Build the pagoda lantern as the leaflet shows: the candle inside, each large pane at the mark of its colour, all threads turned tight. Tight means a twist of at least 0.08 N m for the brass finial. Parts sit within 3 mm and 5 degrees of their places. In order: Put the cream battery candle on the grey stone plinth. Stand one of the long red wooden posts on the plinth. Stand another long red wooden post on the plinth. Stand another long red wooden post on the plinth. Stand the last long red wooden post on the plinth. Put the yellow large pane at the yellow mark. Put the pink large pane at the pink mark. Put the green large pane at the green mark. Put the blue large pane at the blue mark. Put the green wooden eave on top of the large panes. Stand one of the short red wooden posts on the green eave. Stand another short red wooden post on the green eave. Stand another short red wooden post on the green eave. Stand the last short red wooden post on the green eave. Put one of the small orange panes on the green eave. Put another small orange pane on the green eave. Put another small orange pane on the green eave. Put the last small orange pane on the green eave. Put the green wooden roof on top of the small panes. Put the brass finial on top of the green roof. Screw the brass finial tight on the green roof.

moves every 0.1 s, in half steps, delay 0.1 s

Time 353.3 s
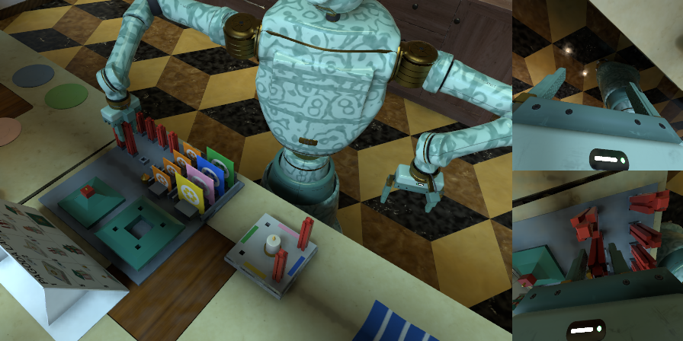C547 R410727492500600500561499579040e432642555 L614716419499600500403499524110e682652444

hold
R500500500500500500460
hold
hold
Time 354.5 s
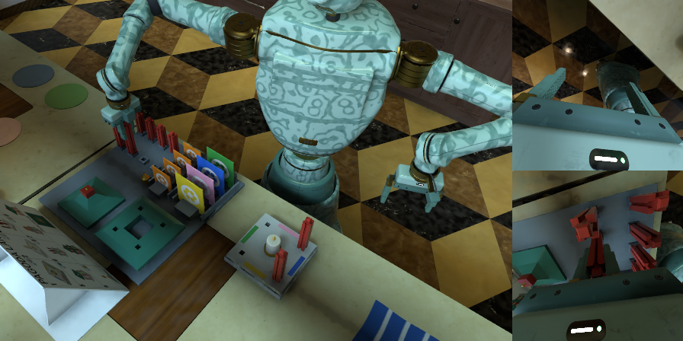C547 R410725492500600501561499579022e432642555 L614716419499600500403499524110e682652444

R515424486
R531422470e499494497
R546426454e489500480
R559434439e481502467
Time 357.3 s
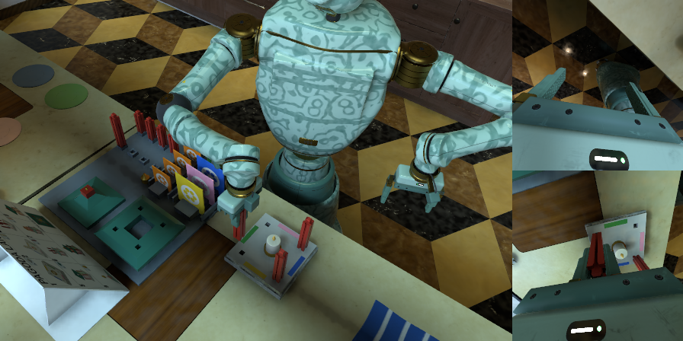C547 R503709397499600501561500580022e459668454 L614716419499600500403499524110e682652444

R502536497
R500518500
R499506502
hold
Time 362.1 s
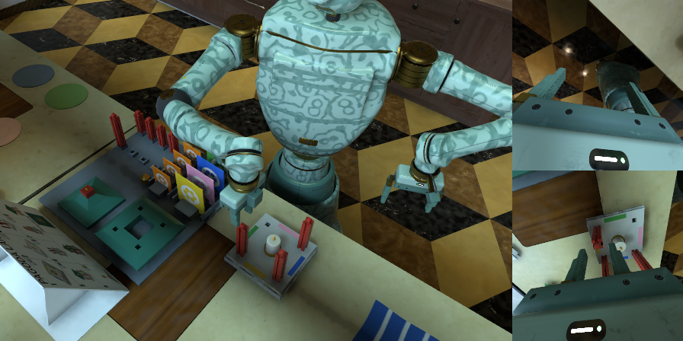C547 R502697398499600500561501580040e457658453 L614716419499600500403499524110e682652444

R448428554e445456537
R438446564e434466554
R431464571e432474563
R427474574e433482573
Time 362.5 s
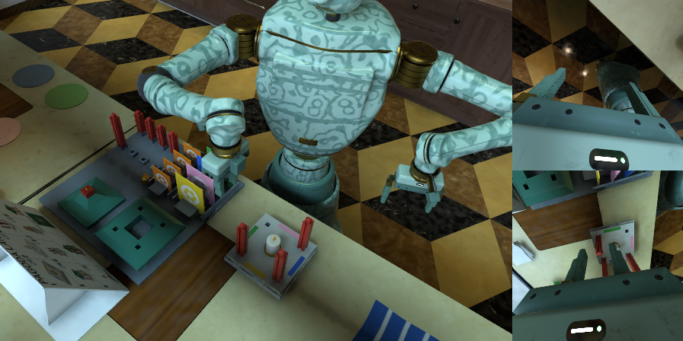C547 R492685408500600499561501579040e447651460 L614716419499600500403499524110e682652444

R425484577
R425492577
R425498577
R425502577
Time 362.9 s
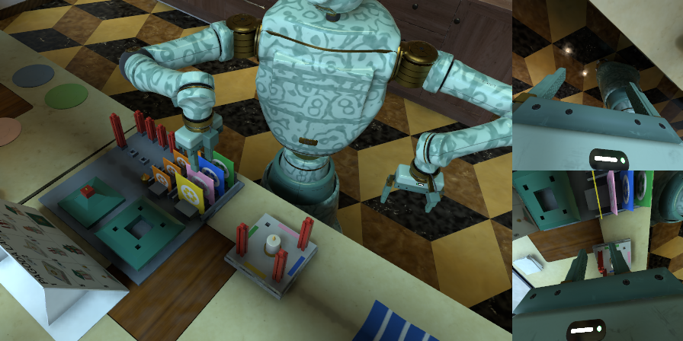C547 R476682424500600499561500579040e433649476 L614716419499600500403499524110e682652444

R424506578
R424508578
R424512578
R425514577
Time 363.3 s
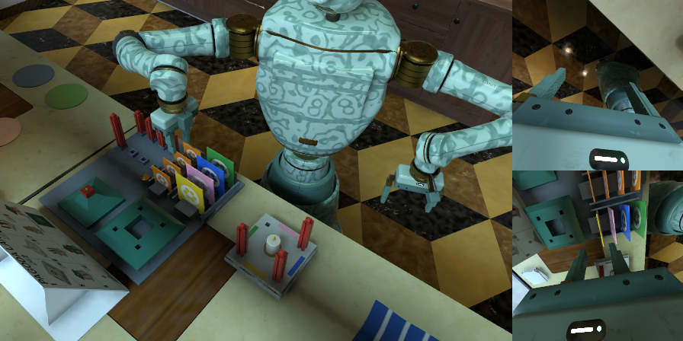C547 R460683440500600500561500579040e425649497 L614716419499600500403499524110e682652444

R425518577
R425518577
R425518577
R428520576
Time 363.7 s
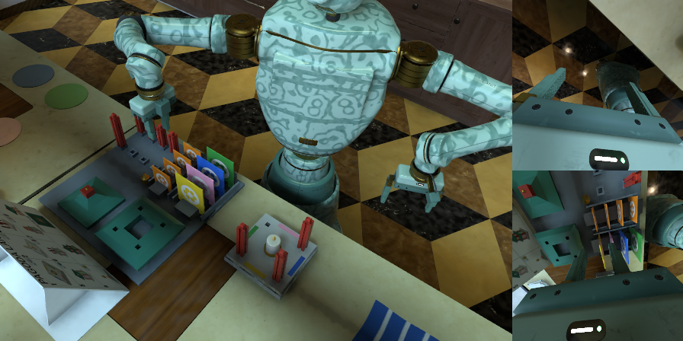C547 R444687456501600500561499579040e422648521 L614716419499600500403499524110e682652444

R429522575
R427524574501500503500
R427526574
R426528575
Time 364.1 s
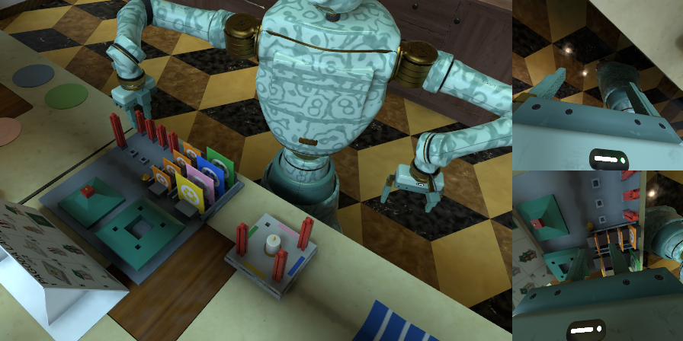C547 R429692472500600500561500580040e426643542 L614716419499600500403499524110e682652444

R427528574
R430528573
R431530571e525504544
R432532570e521514536
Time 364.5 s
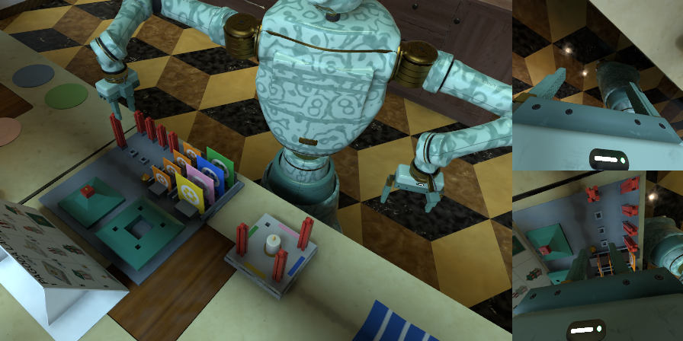C547 R413699487501600500561499579040e433640556 L614716419499600500403499524110e682652444

R441532561e516510526
R453530550e512506518
R470524533
R482516519
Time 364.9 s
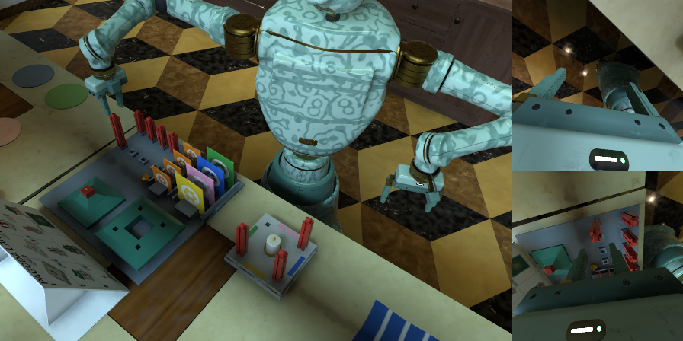C547 R402706499501600500561499579040e436642562 L614716419499600500403499524110e682652444

R492508509
hold
hold
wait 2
R500516500
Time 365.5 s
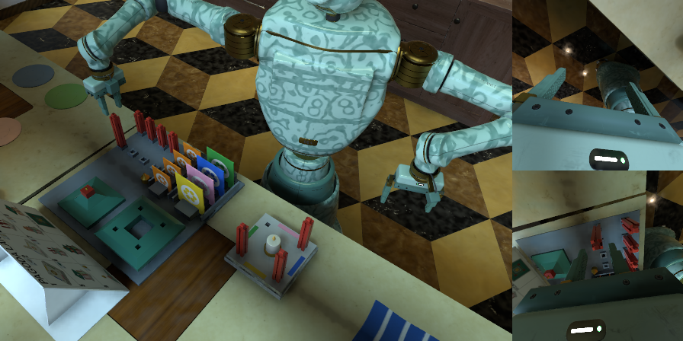C547 R400707501500600500561500579040e437643563 L614716419499600500403499524110e682652444

R500534500
R498556499
R498570499
R500566500e492516490
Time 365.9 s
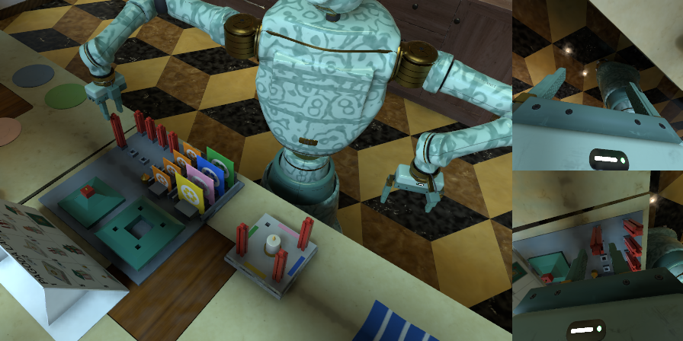C547 R400714500500600501561499579040e436644562 L614716419499600500403499524110e682652444

R502554501500500500500e492516490
R502534501
R501516503
hold
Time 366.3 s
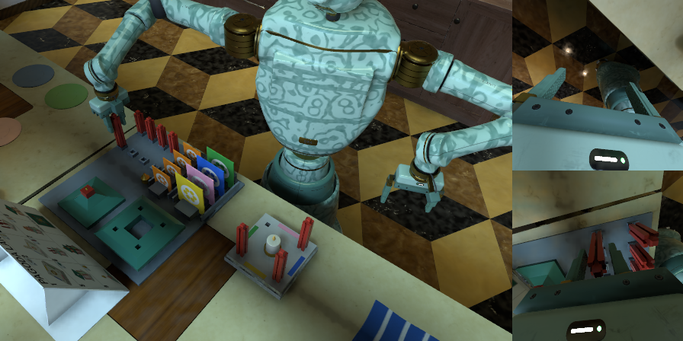C547 R400726500501600501561499579040e434647560 L614716419499600500403499524110e682652444

hold
hold
R500500500500500500460
hold
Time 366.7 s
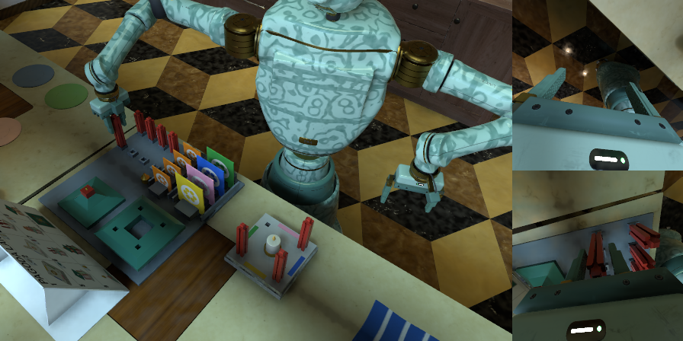C547 R400726501500600501561499579038e434647560 L614716419499600500403499524110e682652444

hold
hold
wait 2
R500482500
R500460500
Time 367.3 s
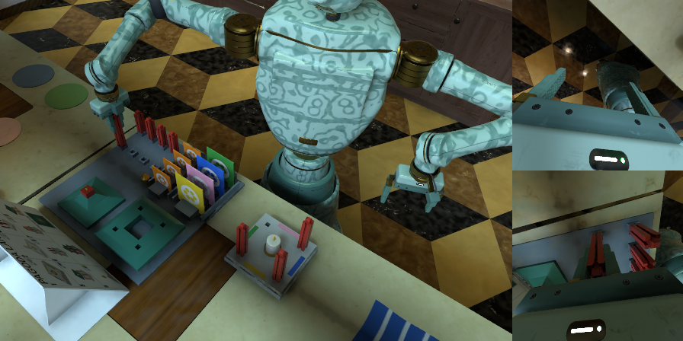C547 R400726500500600501561499579022e434647560 L614716419499600500403499524110e682652444

R508438496
R520426489
R539422476e505488506
R557426464e502488501
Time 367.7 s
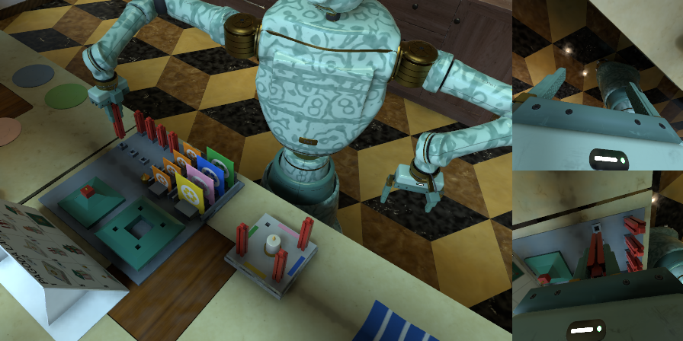C547 R403713499500600501561500579022e436644562 L614716419499600500403499524110e682652444

R570436451e494486488
R579446445e488486479
R585458444e482494470
R589464442
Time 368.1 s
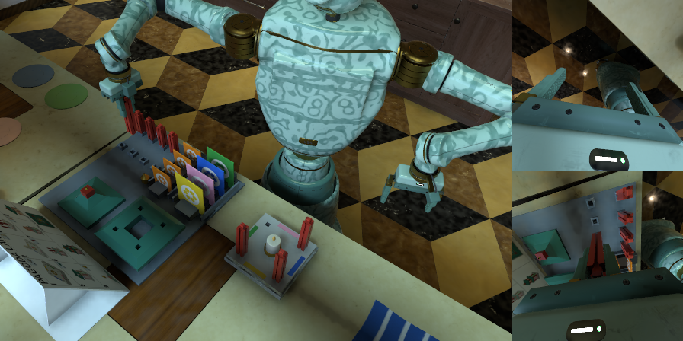C547 R417700489499600501561500579022e435641560 L614716419499600500403499524110e682653444

R590470441
R590476441
R591480439
R591484439
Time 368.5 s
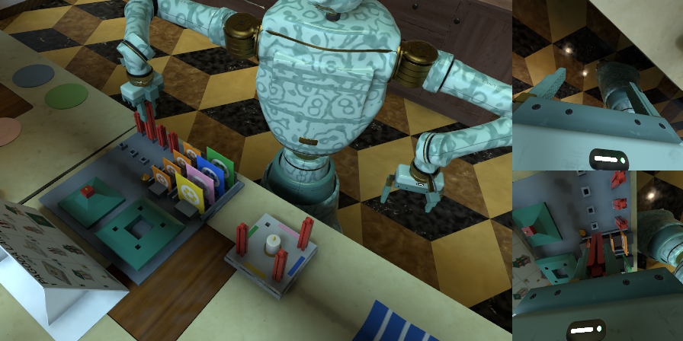C547 R438693475499600501561500579022e428641547 L614716419499600500403499524110e682652444

R593488440
R593490440
R593494440
R591496439
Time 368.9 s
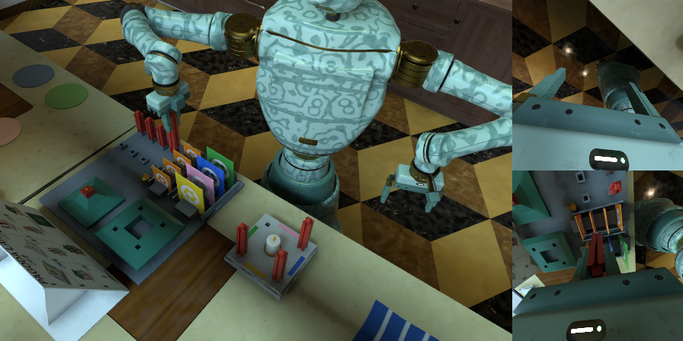C547 R455691464500600501561500579022e423646531 L614716419499600500403499524110e682652444

R590498441e503528373
R590500441
R590504441
R590508441
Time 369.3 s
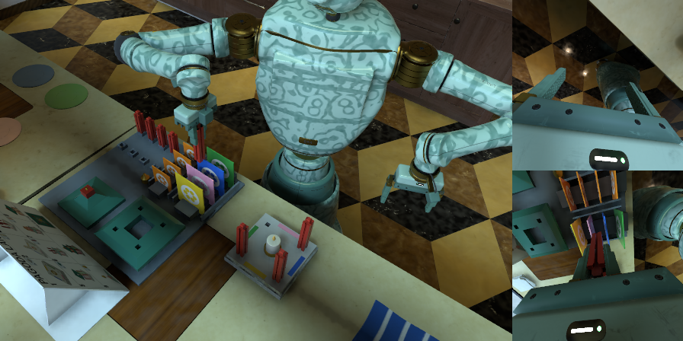C547 R475691451499600501561500580022e423653503 L614716419499600500403499524110e682652444

R590512441
R590514441
R589520442
R589524442e564524411
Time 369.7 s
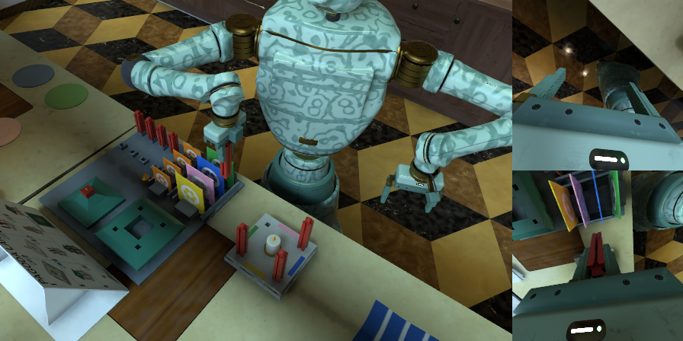C547 R494694439499600501560500580022e432655479 L614716419499600500403499524110e682652444

R586532443e568532420
R583540443e570536431
R578550447e570544444
R571560454e567554459
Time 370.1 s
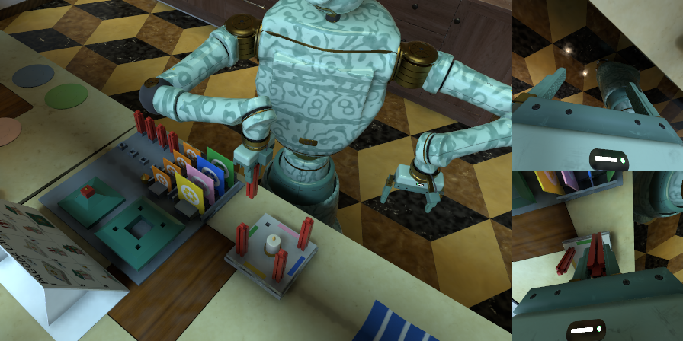C547 R514703425499600501560500580022e451662458 L614716419499600500403499524110e682652444

R551566465498502499500
R532564478
R514550490
R503534495
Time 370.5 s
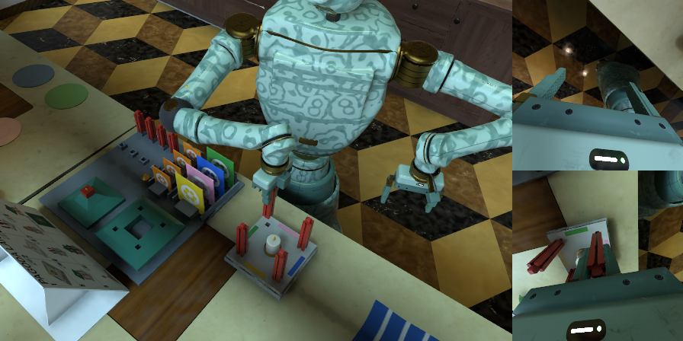C547 R522714420499600501561500579022e459670455 L614716419499600500403499524110e682652444

R498516499
hold
R499500502
hold
hold
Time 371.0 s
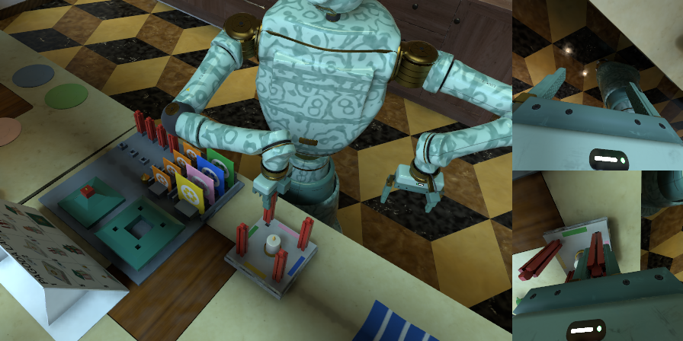C547 R522717420499600500561500579022e460674455 L614716419499600500403499524110e682652444

R500504500
R500508500
R500508500
R500508500
R500508500
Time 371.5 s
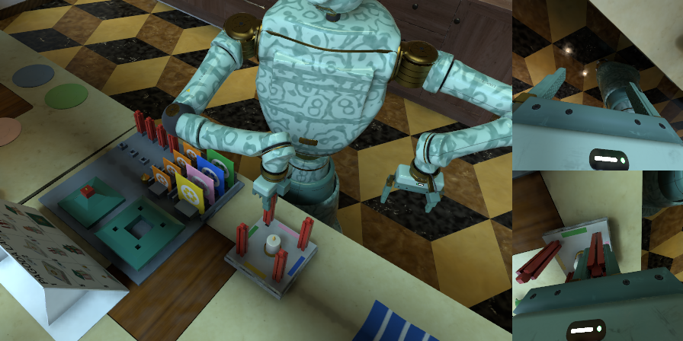C547 R522719420499600500561500579022e460675456 L614716419499600500403499524110e682652444

R499508502
R499508502
R499508502
R500508500
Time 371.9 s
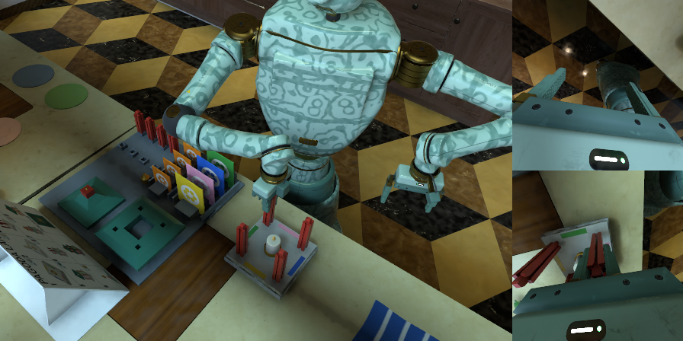C547 R522721420499600500561500579022e460676456 L614716419499600500403499524110e682652444

R499510502
R499508502
R499508502e502514504
hold
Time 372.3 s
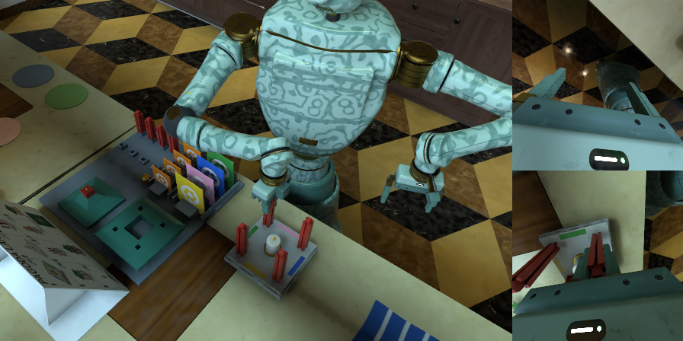C547 R522723420500600500561500579022e460679457 L614716419499600500403499524110e682652444

hold
hold
R500500500500500500518
hold
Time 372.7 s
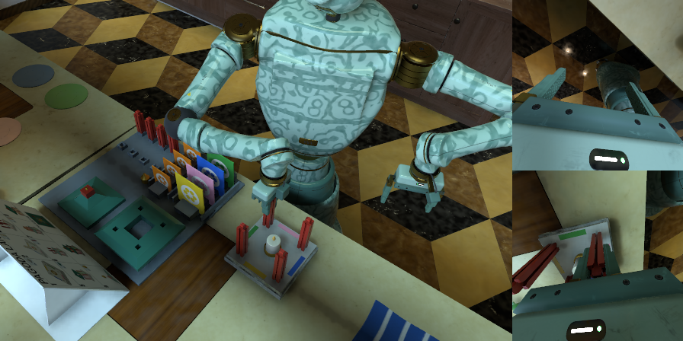C547 R522723420500600500561500579022e461679457 L614716419499600500403499524110e682652444

R500500500
hold
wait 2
R499494502e495478497 L499494502
R502478501e490436493 L501480503e501490506
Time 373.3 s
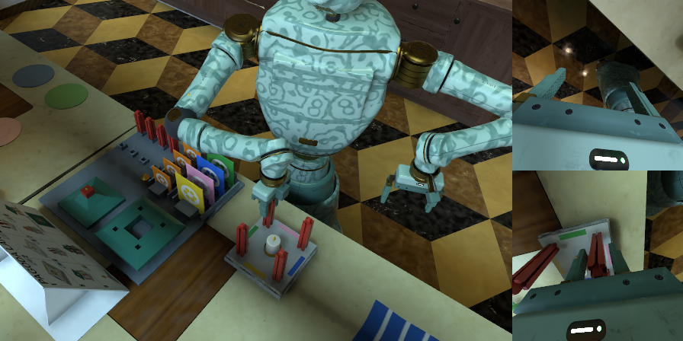C547 R522724420500600500561500579040e461680457 L614716419499600500403499524110e682652444

R502460501e490402493 L501462503e500478510
R501448503e494394498 L501450503e500468510
R499444502e497398501 L500446500498500499500e499462509
R500444500e501404503 L500446500e500460507
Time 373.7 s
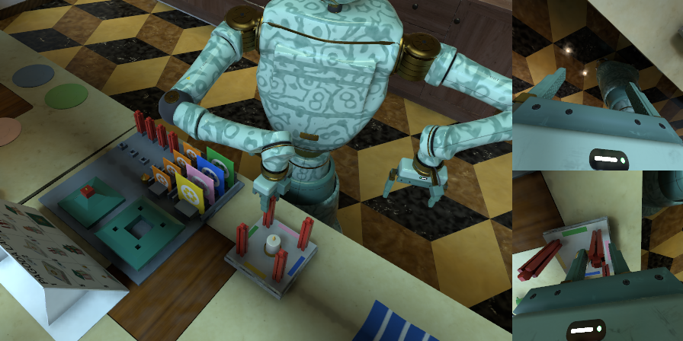C547 R522715420499600500561500579040e459657456 L614707419499600500403499524110e682646446

R500452500e502416504 L500452500e498460506
R500464500e504432505 L500464500e498464506
Re505454503 L500482500e498478503
R500496500 L500496500e501492503
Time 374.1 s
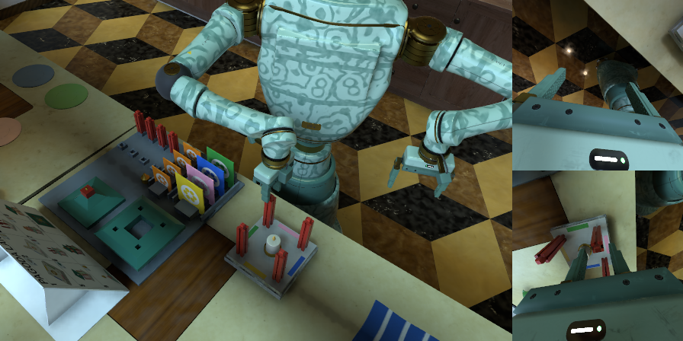C547 R522706420499600500561500579040e460644457 L614699419500600500403500524110e682640447

Le502500501
hold
hold
R492484504501500498481
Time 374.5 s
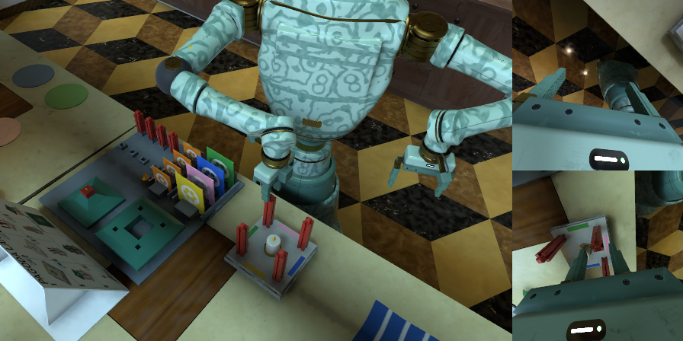C547 R522706419499600500561500579040e460642457 L614699419500600500403500524110e682639447

R480476508
R458478515
R436488522
R420498527
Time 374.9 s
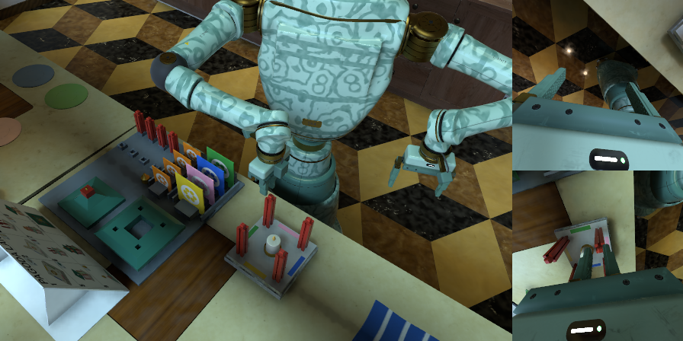C547 R516703422500600501561499579021e453639462 L614698419500600500403500524110e682639447

R411508530
R408516531500500500500
R410518532
R410522532
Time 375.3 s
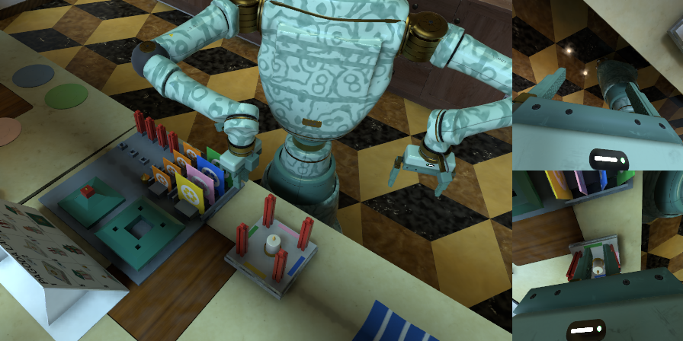C547 R497705428501600501561499579021e440641476 L614698419500600500403500524110e682639447

R411522530
R412524529
R413526530
R423524527
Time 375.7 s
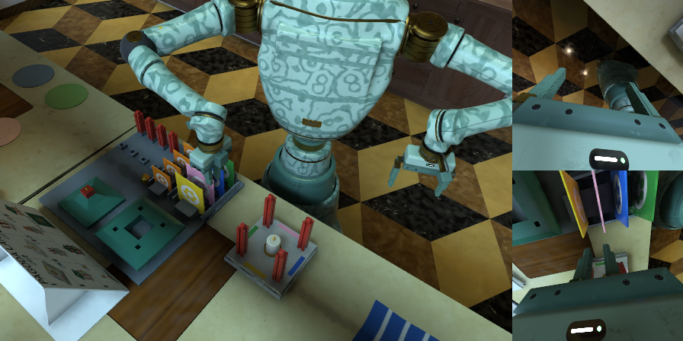C547 R481709433501600501561499579021e433642487 L614698419500600500403500524110e682639447

R439520521
R456512514499500502500
R472508509
hold
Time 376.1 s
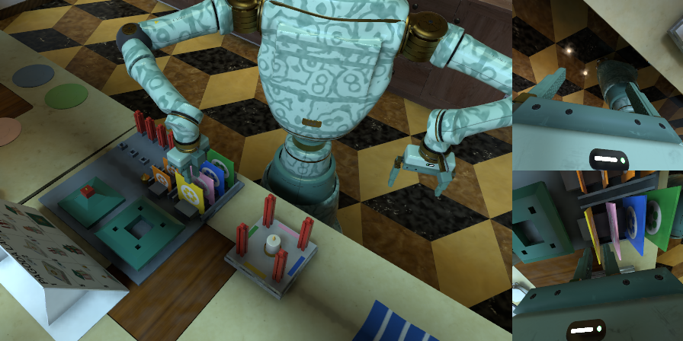C547 R467714437501600501561499579021e428643497 L614698419500600500403500524110e682639447

R496500502500500500500
hold
hold
R500512500
R500528500
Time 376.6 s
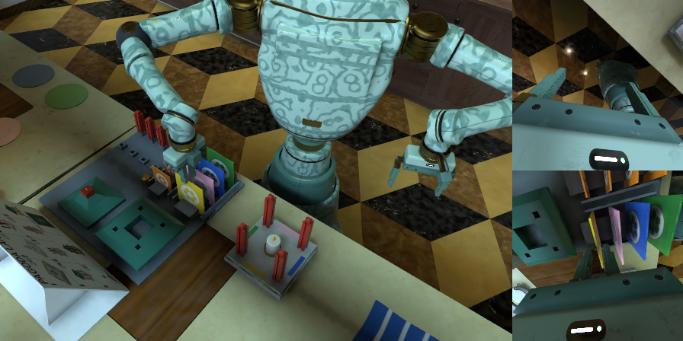C547 R465714438501600501561499579021e428643499 L614698419500600500403500524110e682639447

R500546500
R500554500
R499552502
R499542502
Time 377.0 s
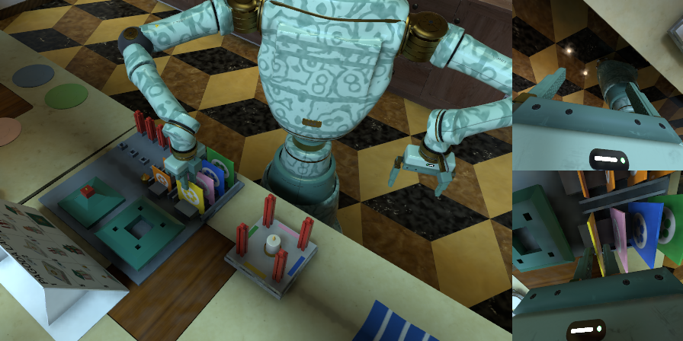C547 R465724438501600501561499579021e429648497 L614698419500600500403500524110e682639447

R500528500
R502512501
R502504501
hold
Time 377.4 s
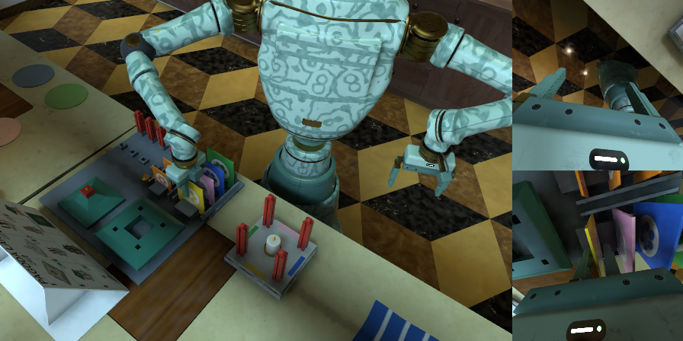C547 R465729438501600501561499579021e430650497 L614698419500600500403500524110e682639447

hold
R500498500500500500479
hold
hold
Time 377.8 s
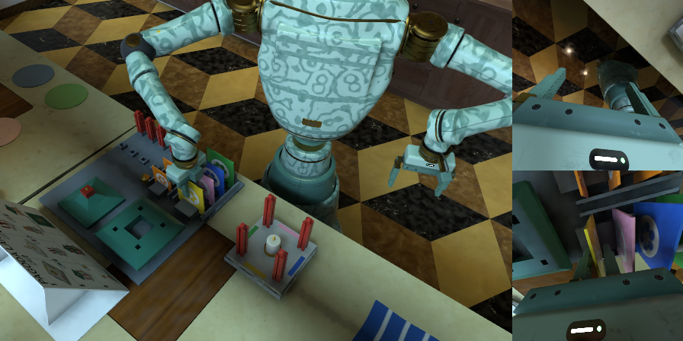C547 R465729438501600501561499579003e430650497 L614698419500600500403500524110e682639447

hold
hold
hold
R501482503
R501462503
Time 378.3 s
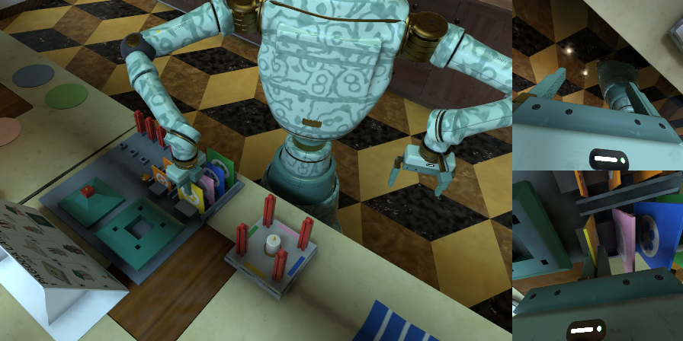C547 R465729438501600501561499579003e430650497 L614698419500600500403500524110e682639447

R503438499
R505422496
R515410486
R524406475
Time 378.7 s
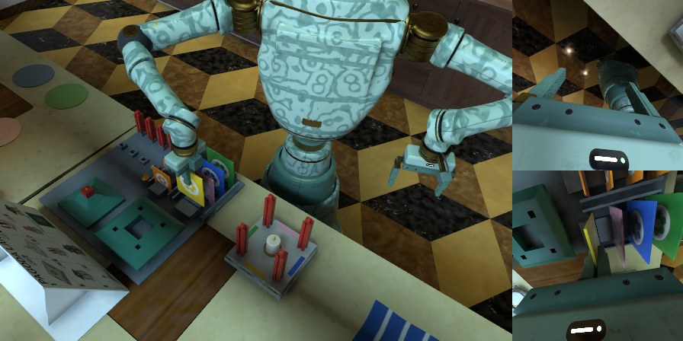C547 R466715437501600500561499579003e428645498 L614698419500600500403500524110e682639447

R538412463e512460455 L500500500502500501500
R548418453
R555428446
R558436441
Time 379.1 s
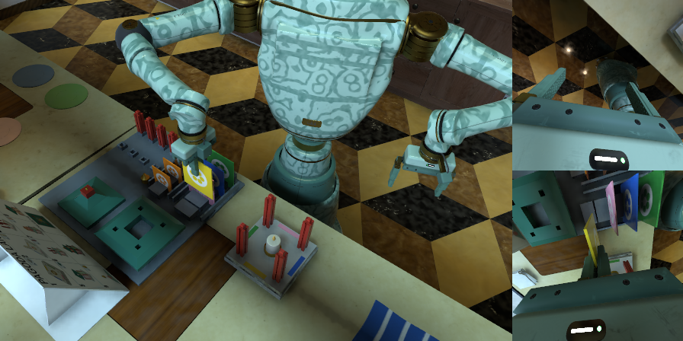C547 R474697429500600501561499579003e431637489 L614698419499600501403499524110e682639447

R563446437
R567452432
R570460431
R571466430
